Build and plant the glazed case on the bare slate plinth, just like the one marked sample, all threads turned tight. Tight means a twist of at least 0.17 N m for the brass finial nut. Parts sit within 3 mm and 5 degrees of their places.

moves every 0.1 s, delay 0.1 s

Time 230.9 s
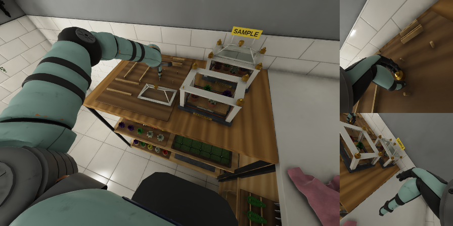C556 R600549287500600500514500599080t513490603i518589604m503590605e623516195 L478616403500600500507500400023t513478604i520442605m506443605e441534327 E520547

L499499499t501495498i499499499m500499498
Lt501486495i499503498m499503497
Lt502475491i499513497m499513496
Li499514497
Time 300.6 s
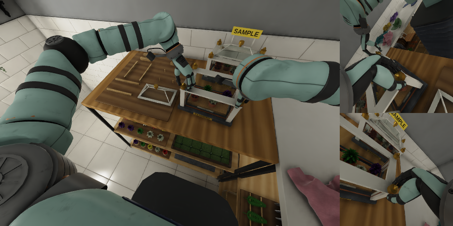C556 R559584317500600500575500566027t512519604i518559605m503559605e607533267 L510584342500600500424500565027t513481605i520441605m505441605e430538326 E520547

R499499498500457500500t500502500i500497500m501497500 L500499499500457500500t500497500i500502501m500503500e472487491
R501499497500448500500t500507500i500495500m501495500 L499499498500448500500t500495500i500504500m500505500
R502499498500450500500t500509500 L499499498500450500500t500495500i500504500
R501499499501469500500t500504500i500500499m500501500 L500499499500469499500t500495500i500506500m500505500
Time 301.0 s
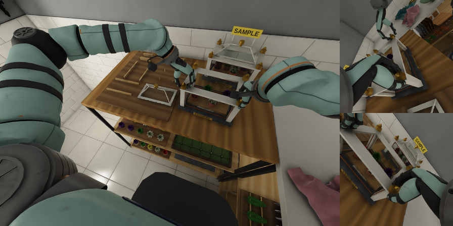C556 R558584317501600499521501598022t512523604i518558606m504557605e616548258 L510584343499600500400499506021t513478605i520444605m505444605e420532323 E520547

R500499499501489501500t500503500i500500499 Lt500500499m500505500
Rt501509497i499490497m500495498 Lt501497499i500501500m500501500
R499499499501501500500t502520493i499483496m500490497 Lt502485496i499505498m500504498
R499499499501506500500t502517493i499485496m500491497 L499499498500506500500t503474491i498511496m499509495
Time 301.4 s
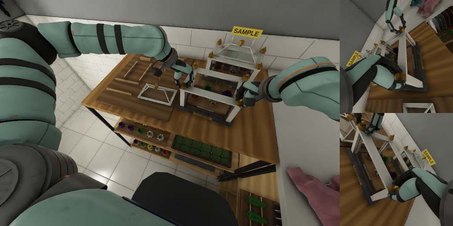C556 R559584317500600501504499600017t513526604i518556605m503556605e619553252 L510584342500600500401500489018t512477604i520446606m505447605e417528321 E520547

R500498499500511500500t502518493i500486496m500493498 L499499498500511500500t503474491i498512496m499510495
R500498499499513500500t503520492i499486495 L500499498500513500500t503477492
R500498498500513500500m501493498 L500499498501514500500
R501498498500513500500 L500499498500514500500t502475490i498514495m500511495
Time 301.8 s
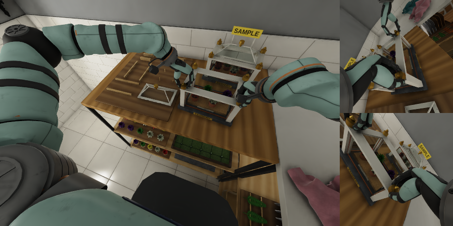C556 R558584317500600500519500598016t511526604i518555605m503555605e618551255 L510584342500600500400500505015t513475604i520446606m504449605e418530321 E520547

R501498498500514500500t506523491i499484495m501492497 L500499497500513500500t502472488i497516494m500512495
R501498498500514500500t506526489i499482494m500491497 L500499497500513500500t501470486i497519493m500513494
R500498498500513500500t507527487i499481493m500491496 L500499497500514500500t500470486e510505504
R500498498500513500500t508528486i498480492e492494509 L500499497500514500500m501511494
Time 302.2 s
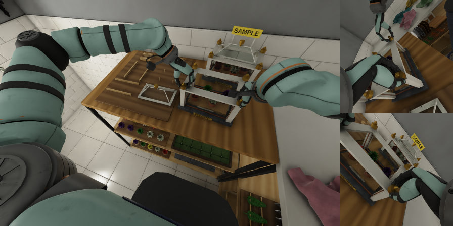C556 R559584317500600500539500592015t509527604i519555605m504554605e615546258 L510584342501600500403501525014t516474604i519445606m503450604e420533322 E520547

R500498498500514500500 L500499496501514501500t498471487
R501498498500514500500t510528487 L500499496501514501500t496472488i499517494m501510495
R501498498500513499500 L499499495500514500500t494473488m501509495
R500498498500514499500 L499499495500515500500t492474489i499516495m501508496
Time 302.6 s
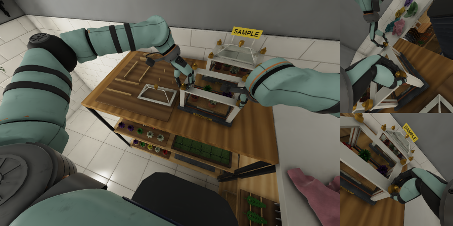C556 R559584317500600500557500582014t507527603i520553605m504554604e612542262 L510584343501600500410501544014t519474604i519444606m504451604e423535323 E520547

R500498497500514500500t513528487 L499499495500515501500t491476489m501507496
R500497497500514500500 L499499494500515501500t490477490i498517494
R500497497500513500500t511522492i497486495m500493498 L499499494500514501500t496483494i499512496m500505497
R500497497500508500500t504508498i498495499m500499500 L498499494500509501500t496494498i500504499m500501499
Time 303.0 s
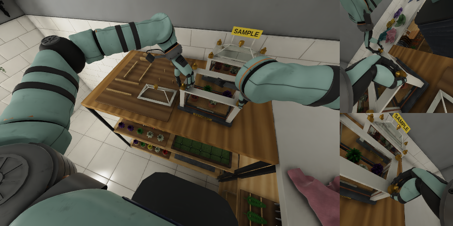C556 R559584317500600500573500569012t506528603i521553605m503553604e608536265 L510584342501600500421501561014t519474604i520444606m504451604e427537325 E520547

Rt500499500i499500500m500502500 Lt499500500i500499500m500499500
Rt501498500i500501500m500503500 Lt499502500i500498500m501498500
Rt501498500i500501499m500503500 Lt499502500i500498500m501497500
Rt501498500i500501499m500504500 Lt499502500i500497500m501497500
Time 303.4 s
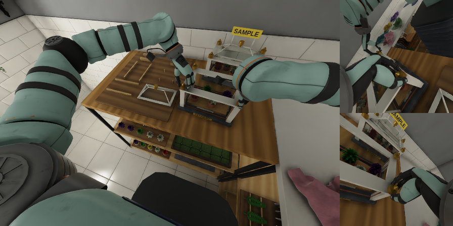C556 R559584317500600500576500565017t505526603i521556605m503555604e606533266 L510584342501600500424501565017t520476604i520442606m503450604e429538325 E520547

Rt501496500i500503499m500504500 L498498496t498505500i500494500m501492501
Rm500502500 Lt495505500m501492501
Lt495503500i500499500m501492500
Rt500499500m500499500 Lt495501500i500503500m501497500
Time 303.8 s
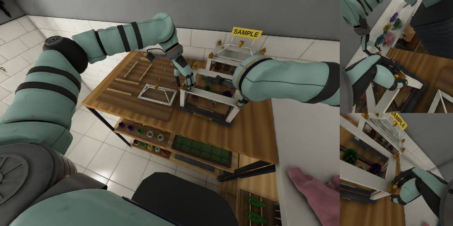C556 R559584317500600500576500565024t506522603i521560605m503558604e607533267 L509584342500600500424500565028t517481604i520437606m504442605e429538326 E520547

R500499500 Lm501500500
hold
Rt503498501i498499501m500501501
Rt505498501i497499501
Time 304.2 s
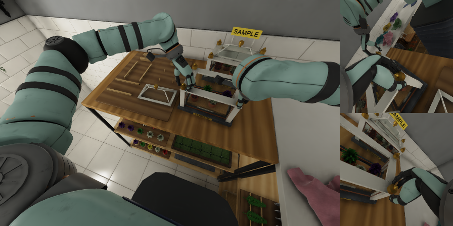C556 R559584317500600500576500565024t506522603i521559604m503558604e607534267 L509584342500600500424500565028t513481604i520440606m505440605e429538326 E520547

Rt505498501i497500501
hold
R499499499 L501499499
R499499500500496500500 L501499500501496500500
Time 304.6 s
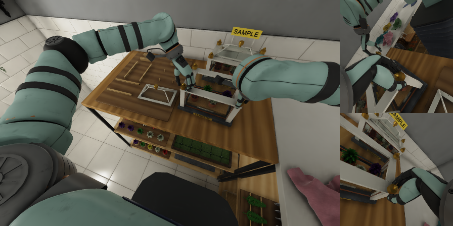C556 R559584317500600500576500565027t511520604i518559605m503559605e607534267 L510584342500600500424500565028t513481604i520441606m505441605e429538326 E520547

R499499500500477500500e516531488 L500499500501477500500
R499499498500457500500t501502501i500497500m500497500 L499499499500457500500t499498500i500504500m500503500e472486491
R500499497500448500500t501504501i500494500m500495500 L499499498500448500500t499495500i500506500m500505500
R502499498501450500500t501505500 L500499498500450500500i500506500
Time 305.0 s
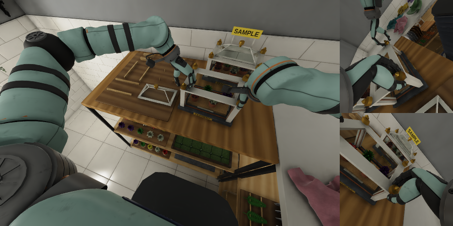C556 R558584317500600499540501591025t512520604i518558606m503558605e613544262 L510584343499600500403499526025t513480604i520442606m505442605e423534324 E520547

R502499499501468500500t501506500i500499500m501500500 L500499498500469499500t500496500i500500499m500505500
R500499499t501506499 Lt500501500m500505500
Rt501504499i499493498m500498499 Lt502494499i499504499m500502499
Rt501514495i499486496m500492497 L499499499t503482495i499511498m500506497
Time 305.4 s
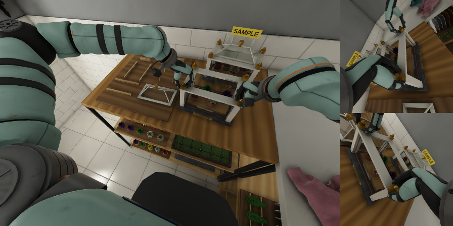C556 R559584317501600500503500600020t512525605i518558606m504557606e618554253 L510584342500600500401500489020t512478605i520444605m505447606e417527321 E520547

R499499499500506501500t503525490i499479493m500488496 L500499499500505500500t503473490i498516496m499511494
R500499498500511501500t503523491i499482494m501490496 L500499498500511500500t503474489i498515495m499512494
R500498498500513500500t503521492i499484495m501492497 L500499498500513500500t504473489i497515495
R500498498500514499500t504523491i498483494m501491497 L500499498500514500500t504473488i497517494m500512495
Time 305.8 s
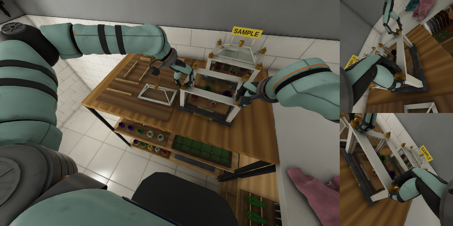C556 R559584317500600500514500599016t511526604i519555605m503555605e618553254 L510584342500600500400500499015t512475604i520446605m505448604e418529321 E520547

R500498498500514500500t506526488i498481493m500489496 L500499497500514500500t503470487i497518493m500513494
R501498498500513500500t507529486i498479491m500488495 L500499497501514500500
R501498497500513500500 L500499497501514501500t500471487i497519493m500512494
R501498498500514500500t508529487 L500499496500514501500e510504504
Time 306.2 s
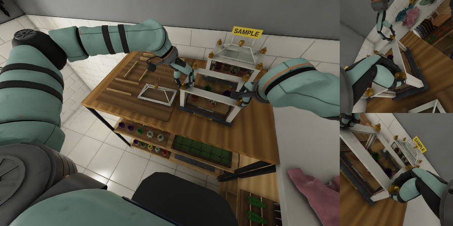C556 R559584317500600500534500594015t509527604i518555605m503554605e616549257 L510584342501600500402501520015t516475604i519446606m505449604e419532322 E520547

R501498498500514500500t509528487m501490496 L499499496500514500500t498472488i498519493m500510495
R500498497500514499500 L499499496500514500500t497473488
R500498497500514499500t511529486i499480492 L499499495500514501500
R500498497500513500500 L499499495501514501500t494474489i500518494m500508496
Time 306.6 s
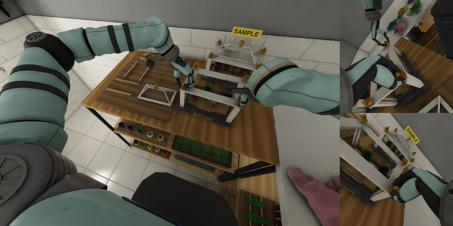C556 R559584317500600500553500585014t507527604i518554605m504553605e613544261 L510584342501600500408501539014t517475604i518445606m504450604e422534323 E520547

R500498497500513500500 L499499495501514501500
R500498497500514500500 L498499495500514501500t492475489
R500498497500514500500t514528486e492491508 L498499495500515501500t491476489
R500498496500513500500t512522492i499485495m500492497 L499499495500514501500t497483494i497513496m501505498
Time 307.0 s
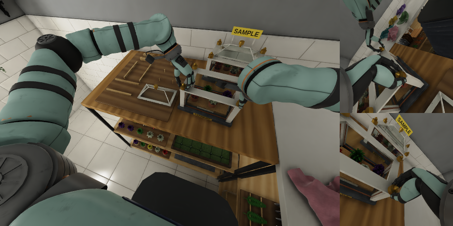C556 R559584317500600500569499573014t505527603i518554605m504554605e609538264 L510584342501600500418501557013t518474604i522445606m503451604e426536324 E520547

R500497496500509500500t505508498i500495498m500498499 L499499495500509501500t497494499i499505499m501502500
Rt501499500i499500500m500501500 Lt499501500i500499500m500499500
Rt501498500i499501500m500502500 Lt498501500i500499500m500498500
Rt501497500i499501500m500503500 Lt498502500i500498500m500496500
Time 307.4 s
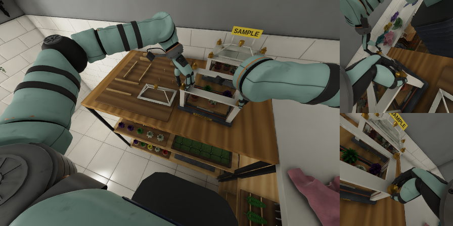C556 R559584316500600501576499565016t505527603i518556605m504554605e607534266 L510584342501600500424501565016t520476605i521444606m503451604e429537325 E520547

Rt500497500i500501499m500504500 Lt499502500i500497500m500497500
Rt501494500i500503499m500505500 Lt498504500i500494500m501495500
Rt504495501i500503499m500503500 Lt497504500i499496499m501494500
Rt505496501 Lt496502500i499498499m501493500
